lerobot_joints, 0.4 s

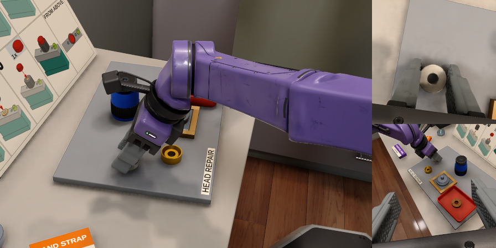R joints 142 74 68 143 98 43 1, 381 -63 310, 43 75 -50, 87 -49 2, 94. L joints 112 57 53 111 -95 -62 -99, 570 264 37, 48 1 -88, 3 -100 0, 35. Torso joints 728. Base. Camera 415 803 570, 8 -77 -64, -99 -16 6
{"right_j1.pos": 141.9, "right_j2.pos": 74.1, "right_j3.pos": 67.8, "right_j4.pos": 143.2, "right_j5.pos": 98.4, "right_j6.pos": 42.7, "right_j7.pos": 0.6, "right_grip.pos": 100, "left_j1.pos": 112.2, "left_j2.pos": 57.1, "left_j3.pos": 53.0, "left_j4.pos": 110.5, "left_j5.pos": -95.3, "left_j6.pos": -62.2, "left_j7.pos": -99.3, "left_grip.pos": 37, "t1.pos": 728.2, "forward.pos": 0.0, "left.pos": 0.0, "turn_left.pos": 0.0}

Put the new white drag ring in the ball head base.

{"right_j1.pos": 142.0, "right_j2.pos": 74.1, "right_j3.pos": 67.9, "right_j4.pos": 143.1, "right_j5.pos": 98.5, "right_j6.pos": 42.8, "right_j7.pos": 0.4, "right_grip.pos": 100, "left_j1.pos": 114.6, "left_j2.pos": 56.5, "left_j3.pos": 54.8, "left_j4.pos": 114.1, "left_j5.pos": -92.1, "left_j6.pos": -65.5, "left_j7.pos": -99.1, "left_grip.pos": 26, "t1.pos": 727.5, "forward.pos": -0.2, "left.pos": 0.0, "turn_left.pos": 0.0}
